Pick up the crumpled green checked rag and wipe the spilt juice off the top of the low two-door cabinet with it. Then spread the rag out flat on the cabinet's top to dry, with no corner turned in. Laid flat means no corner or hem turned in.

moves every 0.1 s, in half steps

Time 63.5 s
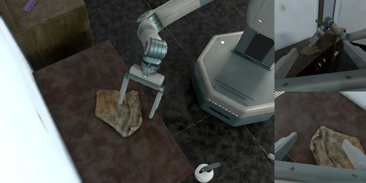C562 R505758364473579445410500544128e522750473 L619711322415507552549479584128e733747336

R450546485498526499460
R434562481497534497500
R429574479497536497500
R432578480496534498460
R451574488498526499460
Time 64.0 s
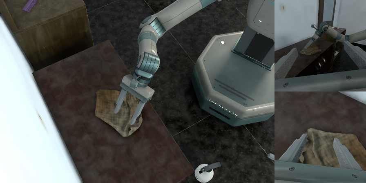C562 R492771360464579451422503562058e525754470 L619711322415507552549479584128e733747336

R470568494498516499460
R486558498499508502471
R496548500
R500532500
R502516501500500500513
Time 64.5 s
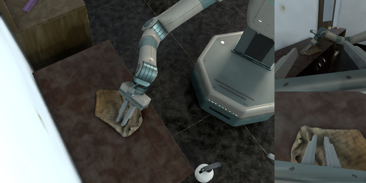C562 R489782360461579452425503566019e528759470 L619711322415507552549479584128e733747336

R506502496
R511500494499500497514
R515500489
R516500487498500499513
R517498485
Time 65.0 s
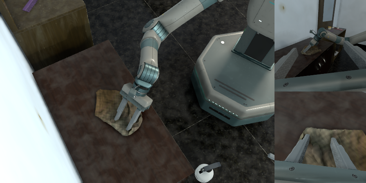C562 R492782358461579452425504566059e529759469 L619711322415507552549479584128e733747336

R516500487498500499514
R516498487
R516498487499500497513
R517500485501500498500
R517500485502500501513
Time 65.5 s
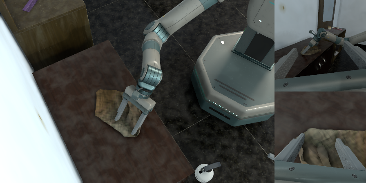C562 R495781355461579452425504566098e530760467 L619711322415507552549479584128e733747336

R519500486
R518500488502500501514e513506479
R516500487501500503500
R516502487503500503513
R517502485503500503500
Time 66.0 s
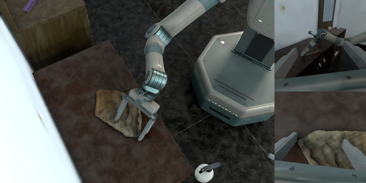C562 R498782352460579453425501566126e532760463 L619711322415507552549479584128e733747336

R516502487503500503500e501492483
Re496490490
R506496496
R503476499e484478496
R503450503500498500500e478468495
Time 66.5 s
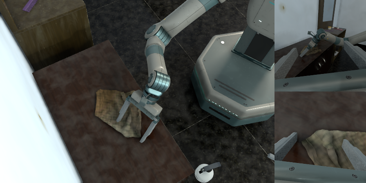C562 R500781350459579454425499566126e531759461 L619711322415507552549479584128e733747336

R509418521500490500500
R518396540500478500500
R526390561501468498500
R530392573501460498500
R530410569501464498500
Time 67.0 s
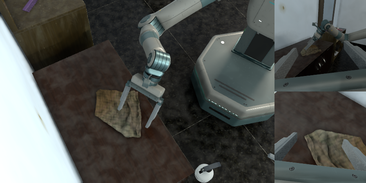C562 R504761360467579448415499552126e523750468 L619711322415507552549479584128e733747336

R524432558498470499500
R516460535
R507480518500490500500
hold
hold
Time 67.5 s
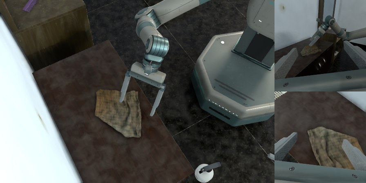C562 R506755365473579444410499543126e519746475 L619711322415507552549479584128e733747336

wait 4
R499498502
hold
hold
R498508490499492497473
R496518479499484497460
R492534462498474495460
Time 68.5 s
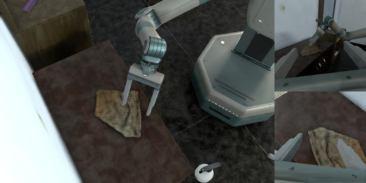C562 R506757364477579443408501538085e519746475 L619711322415507552549479584128e733747336

R489546448498464495460
R489556439499458493460
R486560436499454493460
R488564436497456492460
R488566441496458494460
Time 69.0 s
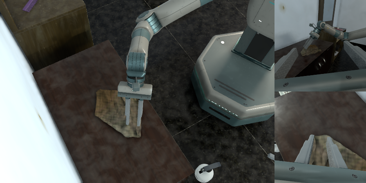C562 R503769351498579439401506510020e520747470 L619711322415507552549479584128e733747336

R490566457498470495466
R494566474499480497500
R498560488
R502552496e517526496
R503532499
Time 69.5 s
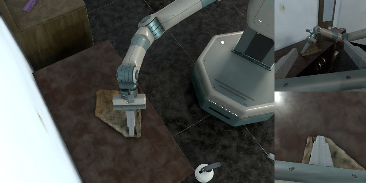C562 R502781347507579439400508499000e523749466 L619711322415507552549479584128e733747336

R501516503498500499510
R503502503499502497509
R506502502500500494505
R510500502502500486500
R511500500501500481514
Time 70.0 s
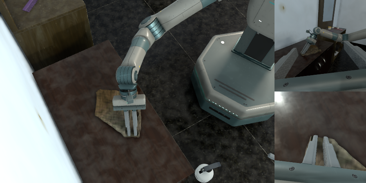C562 R503781346510578438401512499022e524751466 L619711322415507552549479584128e733747336

R513500501501500483500
R514502502501500492508
R516502503500500504500
R516506503500500515507
R516506503501500524500
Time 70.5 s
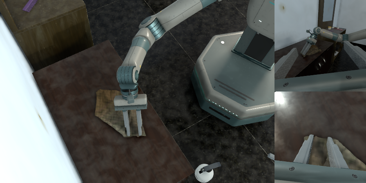C562 R505781346510578438401512499037e524751466 L619711322415507552549479584128e733747336

R514508502502500527507
R514506502501500522500
R514506502500500515508
R514504502
R514504504
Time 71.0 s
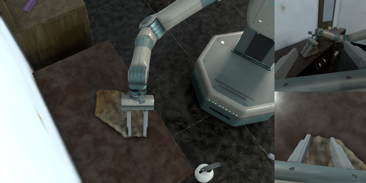C562 R508782347500578438400499499052e524753468 L619711322415507552549479584128e733747336

R510504502
R506502502502500501500
R504490502
R504474502
R502462501
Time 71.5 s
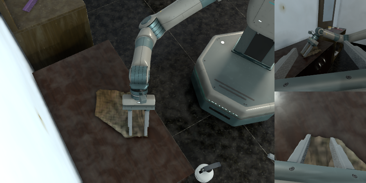C562 R509780347500579439400499499052e524753468 L619711322415507552549479584128e733747336

R500456504500500500469
R493464517499502497500
R484474532499504493462
R474484552500504489500
R468494565500506485500
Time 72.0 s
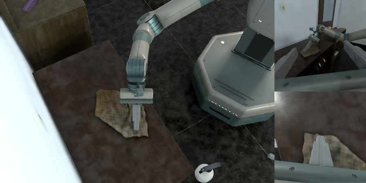C562 R507775351501579438400501500000e522750471 L619711322415507552549479584128e733747336

R472512556501504487500
R482532538
R493544517
R498542506e515524506
R501528503
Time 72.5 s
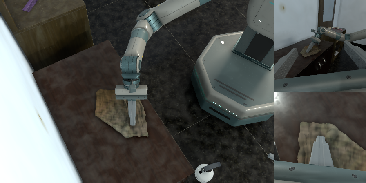C562 R503780358504579439400507502000e521752478 L619711322415507552549479584128e733747336

R502514501498500499510
R504502502500500496509
R508500501499500491509
R511500500500500485500
R513500501499500482514
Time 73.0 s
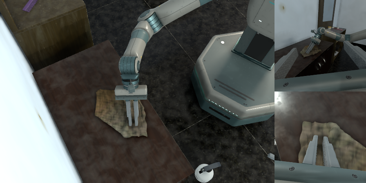C562 R504782358508578438401512502022e522753478 L619711322415507552549479584128e733747336

R513500501500500485500
R513502501501500492508
R515502500502500505500
R515506500502500516507
R517506501501500522500
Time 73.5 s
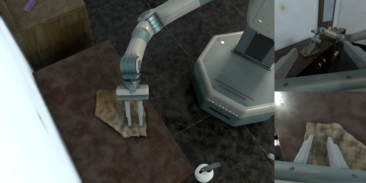C562 R506781358509578438401513502037e523753478 L619711322415507552549479584128e733747336

R517508501502500527507
R517506501501500522500
R515506500502500516508
R514504502501500509500
R513504501
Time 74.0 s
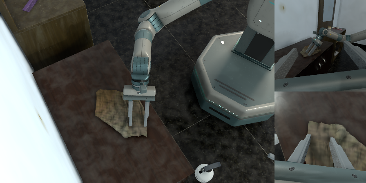C562 R509782358497579438400499503052e523755479 L619711322415507552549479584128e733747336

R510504502
R506500500
R504482502
R503456503500500500524
R500422520500506500500
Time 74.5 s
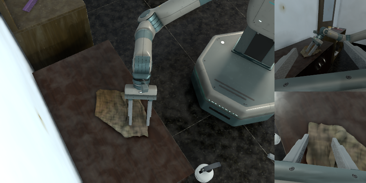C562 R510779358497579438400498503076e523754479 L619711322415507552549479584128e733747336

R497394538501512498540
R495386559501520498536
R492390570501524498524
R492410566501522498500
R495432554501518498500
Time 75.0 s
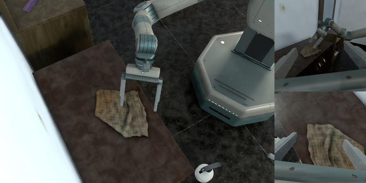C562 R508758369490579439401499516128e517746484 L619711322415507552549479584128e733747336

R497460533
hold
R500490506500502500500
R501496503
hold
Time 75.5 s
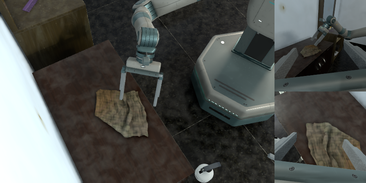C562 R508755372488579440402500520128e516744486 L619711322415507552549479584128e733747336

hold
R498506514498506499490
R494514530498514499469
R488524556497524501500e508522553
R484532574497530501480e512526570
R481536585495536502500
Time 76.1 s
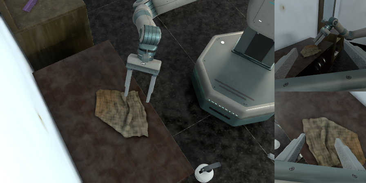C562 R506758379481578440405500530079e517746493 L619711322415507552549479584128e733747336

R481538585495536502492
R484532574497530501500
R488524556497524501500
R495514533
R497506516
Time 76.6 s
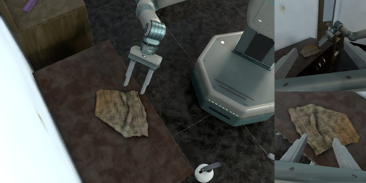C562 R503764392469576443412500548071e519749507 L619711322415507552549479584128e733747336

hold
hold
hold
R500514500497496501469
R499532497494492504460
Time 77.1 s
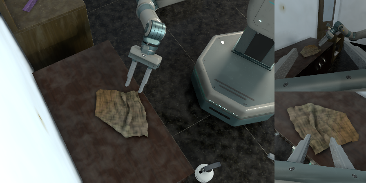C562 R503766393469576443412500548038e520750508 L619711322415507552549479584128e733747336

R499554497491490505475
R500564496491488507500
R499566497
R501558498
R500550500497498501500
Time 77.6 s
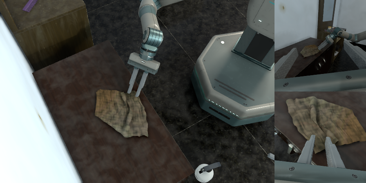C562 R503778392470572438410500543028e524754515 L619711322415507552549479584128e733747336

R502542501
hold
R502512501
hold
hold
R501504503501500498490
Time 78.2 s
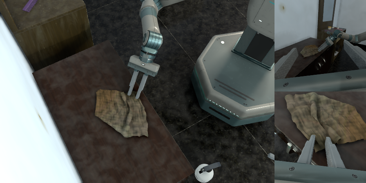C562 R503782392470572437410500543028e526756516 L619711322415507552549479584128e733747336

R501504503501500498490
R499504502502500501491
R499504502502500501491
R501504503502500501495
hold
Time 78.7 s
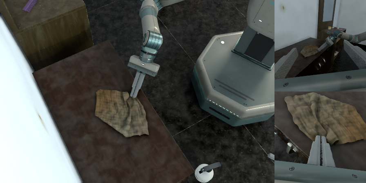C562 R503782392470571437409500542003e526756517 L619711322415507552549479584128e733747336

hold
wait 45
R496484509
R492462518
R486430529503500499500
R483406536
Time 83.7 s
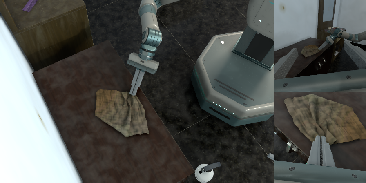C562 R502778394470572437410500543003e524753518 L619711322415507552549479584128e733747336

R480394543503500499500
R478392547
R476392553
R472396557501498498500
R466402566
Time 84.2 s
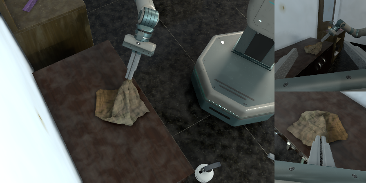C562 R497757404471573438410500543003e518739525 L619711322415507552549479584128e733747336

R462410571
R458418575502496501500
R455422572502494501500
R457424541500492500500e495446526
R460428503500490500500
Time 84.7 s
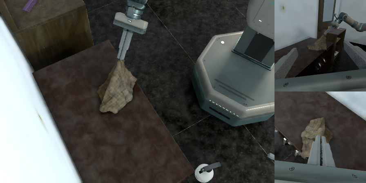C562 R488740417473573438408500540003e517721538 L619710322415507552549479584128e733747336

R469438461500490500500
R476448433500490500500
R485456418500490500500
R488460415500490500500
R491464423499490502500
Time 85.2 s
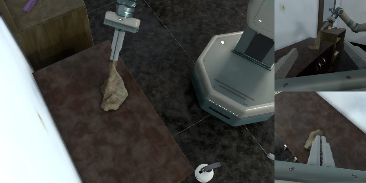C562 R483730406478574436406501533003e512725520 L619711322415507552549479584128e733747336

R492470436499492502500
R495480459
R499488478
hold
hold
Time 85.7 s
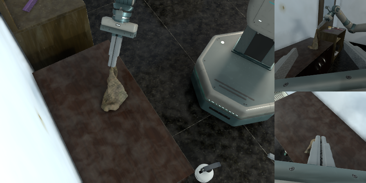C562 R482727397480574435405500530003e510726509 L619711322415507552549479584128e733747336

hold
hold
hold
hold
hold
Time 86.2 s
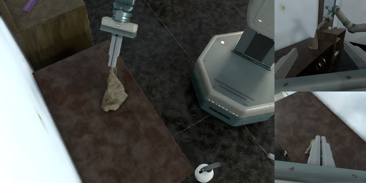C562 R482727397480573435405500530003e510726509 L619711322415507552549479584128e733747336

hold
hold
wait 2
R500478504497500501500
R501458507496500500500
R502432512493500501500
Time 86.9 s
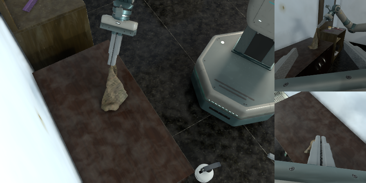C562 R482723397480572434405500530003e509725509 L619711322415507552549479584128e733747336

R502418516493500501500
R500414526492500503500
R500416537
R500426546495500502500
R499436554495500502500
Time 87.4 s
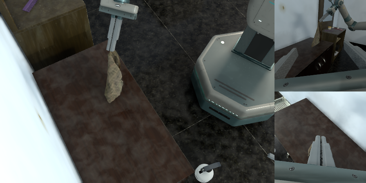C562 R481707403478569431405500530003e508719511 L619711322415507552549479584128e733747336

R499446558495500502500e503480540
R500452561
R500458556496500500500
R500464548
R502476531
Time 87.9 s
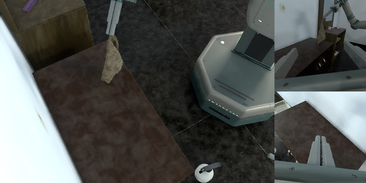C562 R481699414478567429405500530003e509714520 L619711322415507552549479584128e733747336

hold
R502494505
hold
hold
hold
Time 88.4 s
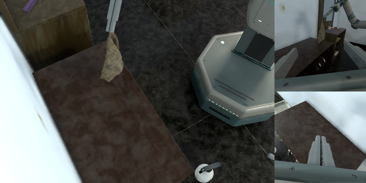C562 R481698416478567429405501530003e509713521 L619711322415507552549479584128e733747336

hold
hold
hold
hold
hold
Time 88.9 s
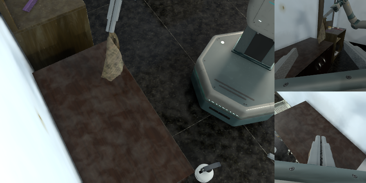C562 R481698415478567429405501530003e509713521 L619711322415507552549479584128e733747336

hold
hold
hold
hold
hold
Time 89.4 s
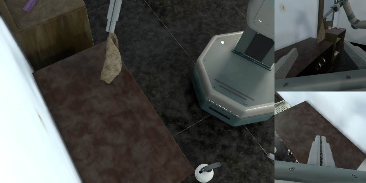C562 R481698415478567429405501530003e509713521 L619711322415507552549479584128e733747336

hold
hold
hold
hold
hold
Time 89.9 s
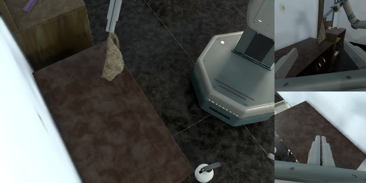C562 R481698415478567429405501530003e509713521 L619711322415507552549479584128e733747336

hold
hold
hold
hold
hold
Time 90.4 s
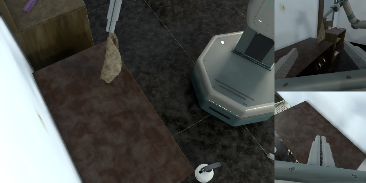C562 R481698415478567429405501530003e509713521 L619711322415507552549479584128e733747336

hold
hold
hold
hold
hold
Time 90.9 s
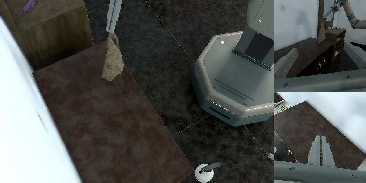C562 R481698415478567429405501530003e509713521 L619711322415507552549479584128e733747336

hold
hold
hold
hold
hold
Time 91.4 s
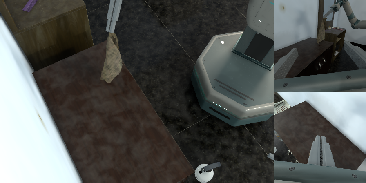C562 R481698415478567429405501530003e509713521 L619711322415507552549479584128e733747336

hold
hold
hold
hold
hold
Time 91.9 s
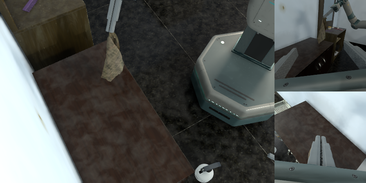C562 R481698415478567429405501530003e509713521 L619711322415507552549479584128e733747336

R497500518499502502500
R491502537500504500500
R483504556500508500500
R480504568502508501500
R479504571502510501500
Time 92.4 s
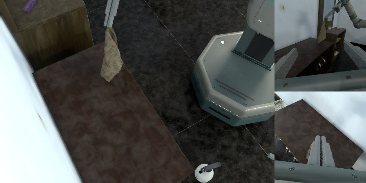C562 R479699422476567430406501533003e512711530 L619711322415507552549479584128e733747336

R479504571502510501500e525484569
R479504571503510499500
R479506571503510499500
R478506573503510499500
R479506571502510501500
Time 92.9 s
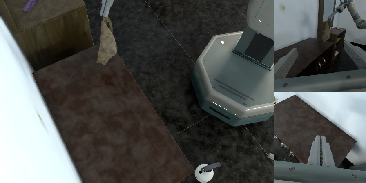C562 R474700437471568432408500540003e516713539 L619711322415507552549479584128e733747336

R481504566502510501500
R484506554502508501500
R490516520
R496530483
R500550448
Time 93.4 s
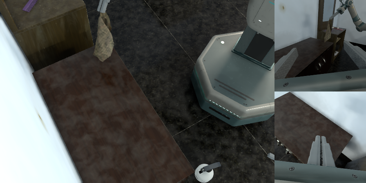C562 R470704444468568434410500544003e517721539 L619711322415507552549479584128e733747336

R502562427500502500500
R501572414
R501574409
R502576408
R502576408e490538446
